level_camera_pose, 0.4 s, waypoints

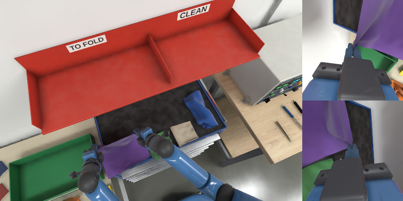R -89 884 264, -57 65 51, -26 -73 64, 2. L -291 883 184, -20 68 71, 25 73 -63, 6. Base. Camera 991, -2 90 44, 100 2 0
R478721316443565551474427564002 L427721296480568571525573437006 B500500500

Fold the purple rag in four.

R478721316443565551474427564000 L427721296480568570525573436004
